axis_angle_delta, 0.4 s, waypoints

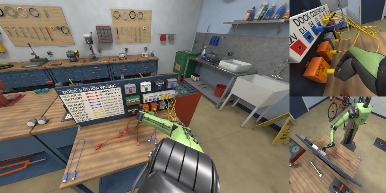R 397 -647 94, 59 -47 -66, -74 -63 -22, 0, tips 14 38 124, 17 54 125, 6 44 69, -10 41 61. Base. Head -60 36. Camera 94 -76 750, 41 -70 -58, -86 -50 0

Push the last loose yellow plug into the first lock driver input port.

position: 0.2 -0.1 0.1; rotation: 0.25 -0.15 -0.96 5.8; gripper: 0.0; thumb: 0.4 2.0 -0.8; index: 0.4 -2.0 -0.9; middle: 0.0 0.0 -0.1; ring: 0.0 0.0 -0.1
base: 0.0 0.0 0.0
